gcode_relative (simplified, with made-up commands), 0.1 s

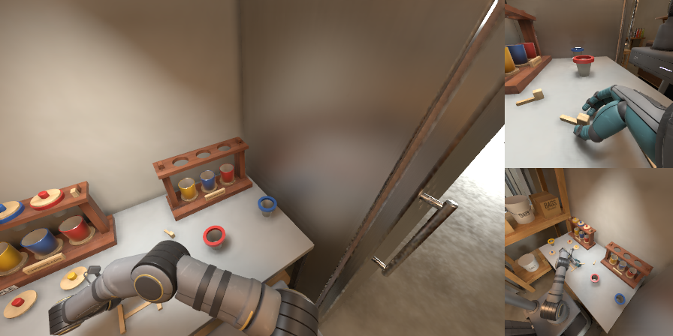R 447 242 25, 62 -33 -71, -47 -88 0, 28, tips 13 19 104, 20 59 105, 5 59 105. Base. Camera 12 113 710, 66 -43 -62, -54 -84 0

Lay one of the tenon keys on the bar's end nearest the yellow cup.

G91 G1 X0.0 Y0.0 Z0.0 A0.0 B0.0 C0.0 S28.0
